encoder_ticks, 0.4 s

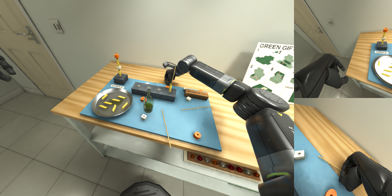R joints 93 39 -79 70 70 -59 38, 700 -229 3, 0 19 -98, 100 -3 0, 0, tips 17 38 107, 19 52 109, 7 43 74, -10 40 66, -21 39 60. L joints 146 73 -98 107 91 -89 59, 467 353 250, 9 -24 -97, -94 -34 0, 9, tips 14 -30 125, 15 -64 125, 6 -44 74, -9 -41 65, -21 -39 59. Torso joints 182. Base. Head -8 35. Camera 162 -11 407, 71 -11 -70, -14 -99 2
3107,2488,1154,2841,2847,1378,2484,0,17,38,107,19,52,109,7,43,74,-10,40,66,-21,39,60,3712,2875,932,3266,3083,1037,2719,9,14,-30,125,15,-64,125,6,-44,74,-9,-41,65,-21,-39,59,182,0,0,2048,1958,2446

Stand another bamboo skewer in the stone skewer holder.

3130,2488,1167,2843,2855,1348,2479,0,18,42,105,20,46,105,7,43,71,-10,40,63,-20,39,56,3713,2876,932,3268,3083,1035,2720,10,14,-29,125,15,-64,125,6,-44,73,-9,-41,65,-22,-39,59,182,0,0,2048,1958,2446
